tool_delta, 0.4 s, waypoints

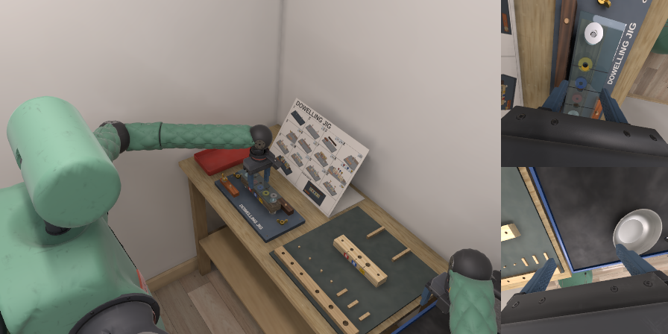R 498 1011 598, 0 100 0, 53 0 -85, 110. L 37 1099 1213, 0 100 0, -84 0 -55, 59. Camera 1210, 0 65 76, 100 -1 0

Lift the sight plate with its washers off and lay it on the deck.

R500500500500500500500 L514515478500500500494
